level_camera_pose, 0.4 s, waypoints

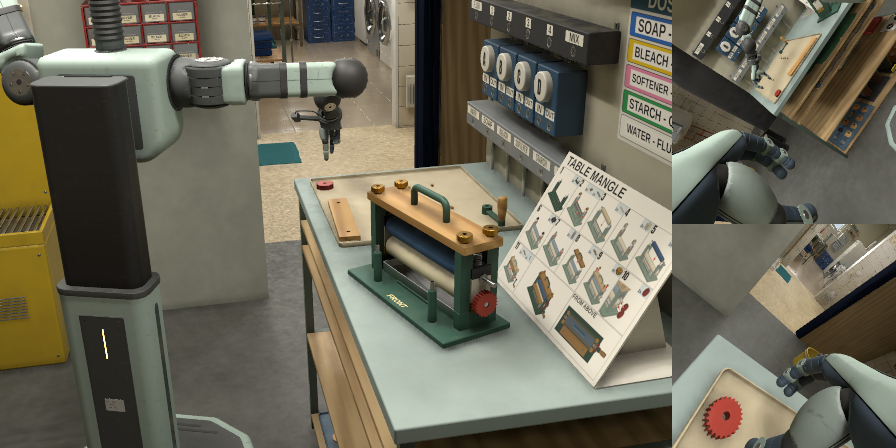R -44 638 2098, -2 100 0, 10 1 99, 54, tips 13 6 104, 20 73 105, 6 73 105, -8 34 55. L -754 462 2088, 1 100 2, -100 1 -6, 37, tips 13 -14 104, 20 -64 105, 5 -64 105, -9 -34 55. Base. Camera 1605, -1 38 93, 100 3 0
R489659775498600500510501599054t500500500i500500500m500500500r500500500 L312616772501600502400501494037t500500500i500500500m500500500r500500500 B500500500

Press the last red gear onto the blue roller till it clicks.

R489661775498600500510500599054i500499501 L312615772501600502400501494036r500500498
